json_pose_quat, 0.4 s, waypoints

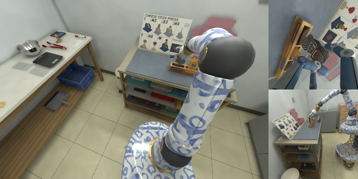R 657 -173 961, 64 -21 -74, 71 -22 67, 62, tips 0 28 102, 39 22 147, -39 22 147. Base. Camera 12 154 1436, 58 2 -82, 4 -100 0
{"arm": {"position": [0.657, -0.173, 0.961], "rotation": [0.293, 0.752, 0.552, 0.208], "gripper": 0.062, "thumb": [0.000, 0.028, 0.102], "index": [0.039, 0.022, 0.147], "middle": [-0.039, 0.022, 0.147]}, "base": [0.000, 0.000, 0.000]}

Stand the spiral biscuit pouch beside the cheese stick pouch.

{"arm": {"gripper": 0.060, "index": [0.037, 0.021, 0.146], "middle": [-0.038, 0.021, 0.146]}}
